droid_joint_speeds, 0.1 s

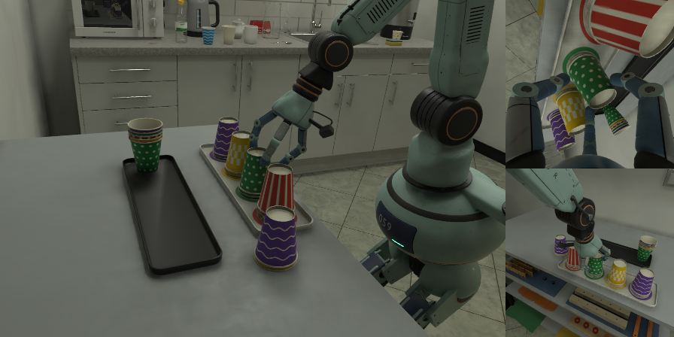R joints 7 -7 133 5 17 -6, 396 -51 943, 44 -5 -90, 89 -9 44, 68, tips 0 -42 146, 36 21 146, -37 21 146. Torso joints 181. Base. Camera 756 667 1306, -37 -82 -44, -92 38 7

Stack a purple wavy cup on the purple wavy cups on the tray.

[-0.11, -0.20, -0.33, -0.03, 0.60, -0.12, 0.52, 0.000, 0.000, 0.000, 0.000, 0.000, 0.000, 0.000, 0.000, 0.000, 0.000, 0.000, 0.000, 0.00]
